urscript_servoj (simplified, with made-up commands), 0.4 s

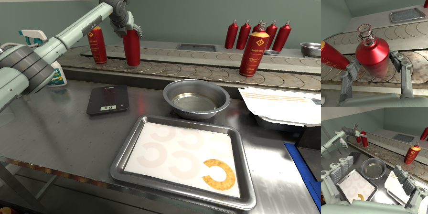R joints 79 60 -29 116 -88 73 31, 548 -169 406, 68 62 -39, 56 -78 -27, 116. L joints 86 30 -57 48 -137 56 26, 913 351 237, 84 14 -53, 16 -99 0, 78. Torso joints 248. Camera 154 21 385, 79 19 -58, 23 -97 0
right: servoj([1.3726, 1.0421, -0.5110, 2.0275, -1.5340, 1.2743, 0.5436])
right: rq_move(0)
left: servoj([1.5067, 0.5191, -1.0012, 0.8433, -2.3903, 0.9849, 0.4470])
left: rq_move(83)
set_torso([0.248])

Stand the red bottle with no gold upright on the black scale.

right: servoj([1.3716, 1.0443, -0.5093, 2.0292, -1.5327, 1.2735, 0.5437])
left: servoj([1.4766, 0.6214, -0.9959, 1.0690, -2.4038, 1.0821, 0.5377])
left: rq_move(113)
